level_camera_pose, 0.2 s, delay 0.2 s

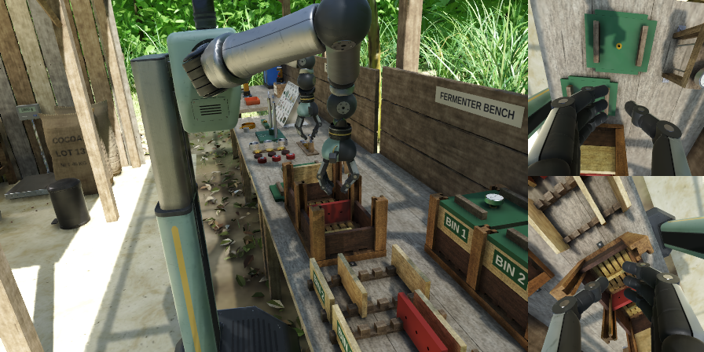R 170 446 976, -6 100 2, -96 -6 29, 21, tips 0 -20 145, 23 18 146, 0 19 147, -23 18 147. L 159 472 1610, 0 100 1, 99 0 16, 24, tips 0 22 145, 23 -20 147, 0 -20 147, -23 -20 147. Base. Camera 690, -3 38 93, 100 8 0
R542611494494600502404494529021t500500500i500500500m500500500r500500500 L540618653500600501599500516024t500500500i500500500m500500500r500500500 B500500500

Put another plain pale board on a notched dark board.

R543616471494600499400494502021i500499499 L540618652500600501599500516024i500499500m500499500r500499500
